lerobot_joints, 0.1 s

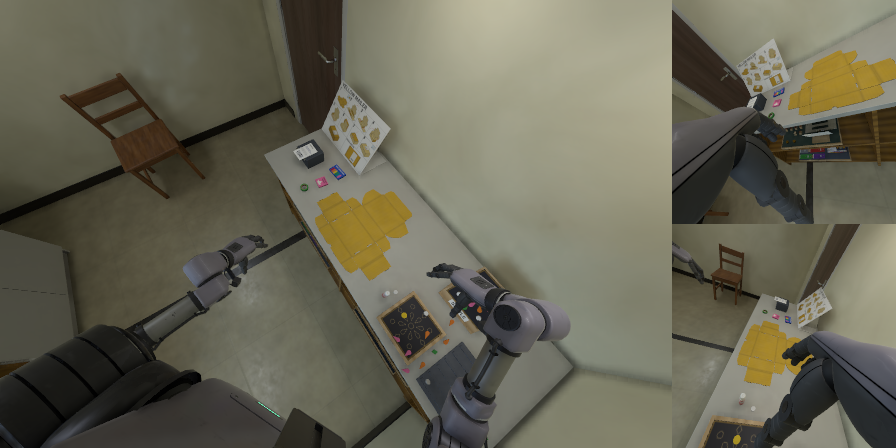R joints 6 11 121 43 -102 -19, 421 -206 1175, -21 14 -97, 72 69 -6, 96, tips 15 -12 123, 26 105 124, 5 106 125, -16 106 122, -40 102 103. L joints -43 35 118 10 -37 27, 273 393 1037, 0 0 -100, -100 0 0, 96, tips 15 12 123, 26 -105 124, 5 -106 125, -16 -106 122, -40 -102 103. Torso joints 744. Base. Head 27 66. Camera 213 27 1833, 36 18 -91, 46 -89 0
{"right_j1.pos": 6.0, "right_j2.pos": 10.9, "right_j3.pos": 120.8, "right_j4.pos": 43.4, "right_j5.pos": -102.2, "right_j6.pos": -19.0, "right_grip.pos": 100, "right_thumb_x.pos": 15.0, "right_thumb_y.pos": -12.1, "right_thumb_z.pos": 123.0, "right_index_x.pos": 25.9, "right_index_y.pos": 105.5, "right_index_z.pos": 124.4, "right_middle_x.pos": 5.0, "right_middle_y.pos": 106.4, "right_middle_z.pos": 125.3, "right_ring_x.pos": -16.1, "right_ring_y.pos": 106.2, "right_ring_z.pos": 121.7, "right_little_x.pos": -39.7, "right_little_y.pos": 102.0, "right_little_z.pos": 103.2, "left_j1.pos": -43.0, "left_j2.pos": 34.9, "left_j3.pos": 118.2, "left_j4.pos": 9.5, "left_j5.pos": -36.9, "left_j6.pos": 26.7, "left_grip.pos": 100, "left_thumb_x.pos": 15.0, "left_thumb_y.pos": 12.0, "left_thumb_z.pos": 123.1, "left_index_x.pos": 25.9, "left_index_y.pos": -105.4, "left_index_z.pos": 124.4, "left_middle_x.pos": 5.0, "left_middle_y.pos": -106.2, "left_middle_z.pos": 125.3, "left_ring_x.pos": -16.1, "left_ring_y.pos": -106.3, "left_ring_z.pos": 121.7, "left_little_x.pos": -39.7, "left_little_y.pos": -102.0, "left_little_z.pos": 103.2, "t1.pos": 743.5, "forward.pos": 0.0, "left.pos": 0.0, "turn_left.pos": 0.0, "pan.pos": 27.1, "tilt.pos": 66.1}

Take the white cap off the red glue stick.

{"right_j1.pos": 6.2, "right_j2.pos": 10.7, "right_j3.pos": 120.7, "right_j4.pos": 43.1, "right_j5.pos": -102.4, "right_j6.pos": -19.1, "right_grip.pos": 100, "right_thumb_x.pos": 15.0, "right_thumb_y.pos": -12.0, "right_thumb_z.pos": 123.1, "right_index_x.pos": 25.9, "right_index_y.pos": 105.4, "right_index_z.pos": 124.4, "right_middle_x.pos": 5.0, "right_middle_y.pos": 106.3, "right_middle_z.pos": 125.3, "right_ring_x.pos": -16.1, "right_ring_y.pos": 106.2, "right_ring_z.pos": 121.8, "right_little_x.pos": -39.7, "right_little_y.pos": 102.0, "right_little_z.pos": 103.2, "left_j1.pos": -43.0, "left_j2.pos": 35.0, "left_j3.pos": 118.1, "left_j4.pos": 9.5, "left_j5.pos": -36.7, "left_j6.pos": 26.9, "left_grip.pos": 100, "left_thumb_x.pos": 15.0, "left_thumb_y.pos": 11.9, "left_thumb_z.pos": 123.1, "left_index_x.pos": 25.9, "left_index_y.pos": -105.4, "left_index_z.pos": 124.4, "left_middle_x.pos": 5.0, "left_middle_y.pos": -106.2, "left_middle_z.pos": 125.3, "left_ring_x.pos": -16.1, "left_ring_y.pos": -106.3, "left_ring_z.pos": 121.7, "left_little_x.pos": -39.7, "left_little_y.pos": -102.0, "left_little_z.pos": 103.2, "t1.pos": 743.5, "forward.pos": -9.8, "left.pos": -2.5, "turn_left.pos": -4.4, "pan.pos": 27.1, "tilt.pos": 66.1}
